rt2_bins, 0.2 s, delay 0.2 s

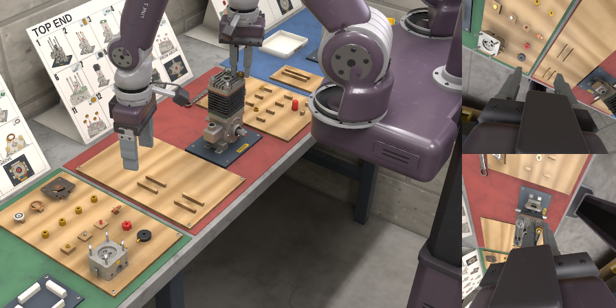R 421 -28 1063, 0 0 -100, -90 -45 0, 19. L 422 318 1034, 0 0 -100, 34 -94 0, 68. Base. Camera -291 1036 1771, 46 -66 -59, -82 -58 2

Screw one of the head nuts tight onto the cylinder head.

0 128 128 128 128 128 217 203 128 128 128 128 128 128 71 128 128 128
